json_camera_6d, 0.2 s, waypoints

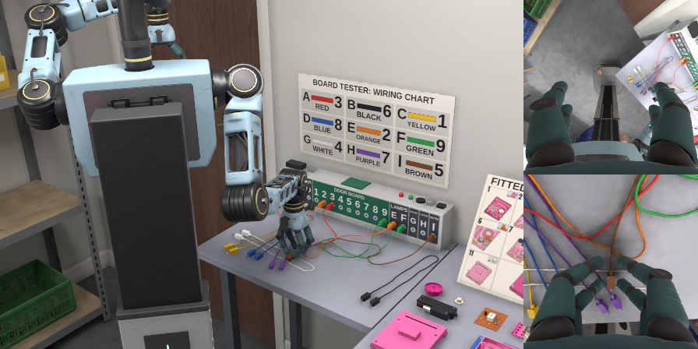R 99 219 1746, 6 91 40, 72 24 -65, 18, tips 19 -17 131, 19 17 131, -19 17 131, -19 -17 131. L -283 -303 1727, 5 91 40, 99 -9 8, 112, tips 19 66 131, 19 -66 131, -19 -66 131, -19 66 131. Base. Camera 936, -5 -91 -40
{"right": {"position": [0.099, 0.219, 1.746], "rotation": [0.691, -0.325, 0.646, 0.721, 0.240, -0.650], "gripper": 0.018, "thumb": [0.019, -0.017, 0.131], "index": [0.019, 0.017, 0.131], "middle": [-0.019, 0.017, 0.131], "ring": [-0.019, -0.017, 0.131]}, "left": {"position": [-0.283, -0.303, 1.727], "rotation": [-0.108, -0.395, 0.912, 0.993, -0.091, 0.078], "gripper": 0.112, "thumb": [0.019, 0.066, 0.131], "index": [0.019, -0.066, 0.131], "middle": [-0.019, -0.066, 0.131], "ring": [-0.019, 0.066, 0.131]}, "base": [0.000, 0.000, 0.000]}

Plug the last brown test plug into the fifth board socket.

{"right": {"position": [0.099, 0.228, 1.749], "rotation": [0.691, -0.330, 0.644, 0.721, 0.240, -0.650], "gripper": 0.018, "thumb": [0.019, -0.018, 0.131], "index": [0.019, 0.017, 0.131], "middle": [-0.019, 0.017, 0.131], "ring": [-0.019, -0.017, 0.131]}, "left": {"position": [-0.284, -0.303, 1.727], "rotation": [-0.108, -0.395, 0.912, 0.993, -0.091, 0.078], "gripper": 0.112, "thumb": [0.019, 0.066, 0.131], "index": [0.019, -0.066, 0.131], "middle": [-0.019, -0.066, 0.131], "ring": [-0.019, 0.066, 0.131]}, "base": [0.000, 0.000, 0.000]}
